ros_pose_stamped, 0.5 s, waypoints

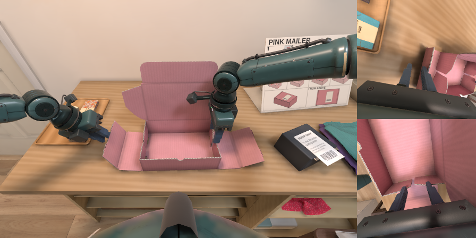R 473 -120 80, 2 0 -100, 100 4 2, 48. L 466 245 65, 26 -38 -89, 3 -92 40, 25. Base. Head 0 45. Camera 110 0 503, 71 0 -70, 0 -100 0
right_pose: {position: {x: 0.4730, y: -0.1201, z: 0.0804}, orientation: {x: 0.694, y: 0.720, z: 0.006, w: 0.007}}
right_gripper: {position: 0.0484}
left_pose: {position: {x: 0.4663, y: 0.2445, z: 0.0647}, orientation: {x: 0.971, y: 0.043, z: 0.125, w: 0.199}}
left_gripper: {position: 0.0248}
base: {forward: 0.0000, left: 0.0000, turn_left: 0.000}
head: {pan: 0.001, tilt: 0.781}

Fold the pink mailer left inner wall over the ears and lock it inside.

right_pose: {position: {x: 0.4708, y: -0.1212, z: 0.0739}, orientation: {x: 0.695, y: 0.719, z: 0.000, w: 0.005}}
right_gripper: {position: 0.0490}
left_pose: {position: {x: 0.4667, y: 0.2172, z: 0.0967}, orientation: {x: 0.958, y: 0.056, z: 0.167, w: 0.226}}
left_gripper: {position: 0.0640}
base: {forward: -0.0006, left: 0.0001, turn_left: 0.000}
